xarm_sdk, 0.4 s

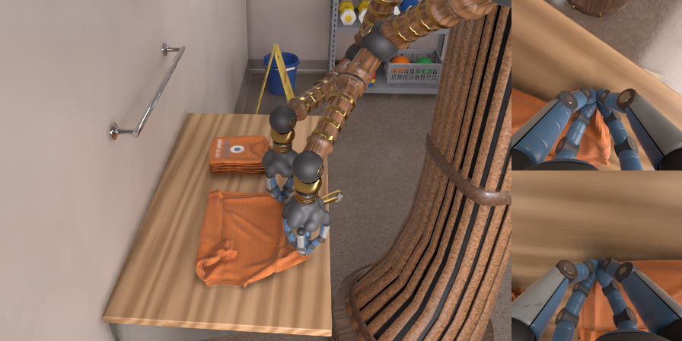R 465 -144 30, 1 0 -100, 85 52 0, 0, tips 0 -8 180, 8 2 180, -1 12 179, -13 0 179. L 460 111 30, 0 0 -100, -87 49 0, 1, tips 0 8 179, 8 -2 180, 0 -13 179, -12 1 179. Base. Camera 788 1174 1080, -14 -81 -57, -98 20 -3
right.set_servo_cartesian([465.4, -143.9, 30.4, 179.8, 0.3, 121.5])
right.set_gripper_position(1)
right.move_thumb(0.0, -8.3, 179.8)
right.move_index(8.3, 1.7, 180.5)
right.move_middle(-0.6, 11.5, 179.4)
right.move_ring(-13.1, 0.4, 178.5)
left.set_servo_cartesian([459.6, 111.4, 29.8, 179.9, 0.0, -119.5])
left.set_gripper_position(5)
left.move_thumb(0.0, 8.2, 179.2)
left.move_index(8.2, -1.9, 179.9)
left.move_middle(0.2, -12.6, 178.9)
left.move_ring(-12.0, 0.9, 178.6)
base.move(0.0, 0.0, 0.0)

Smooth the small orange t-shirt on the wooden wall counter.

right.set_servo_cartesian([439.6, -129.1, 30.4, 180.2, 0.0, 120.2])
right.set_gripper_position(0)
right.move_thumb(0.0, 18.6, 161.5)
right.move_index(-29.8, 0.1, 151.1)
right.move_middle(-0.2, -24.8, 152.4)
right.move_ring(21.0, 0.0, 153.4)
left.set_servo_cartesian([440.5, 127.2, 30.1, 179.9, 0.0, -120.5])
left.set_gripper_position(0)
left.move_thumb(0.0, -16.7, 162.0)
left.move_index(-26.9, 0.2, 151.8)
left.move_middle(0.4, 22.3, 153.3)
left.move_ring(22.5, 0.2, 153.5)
base.move(-0.1, 0.0, 0.0)
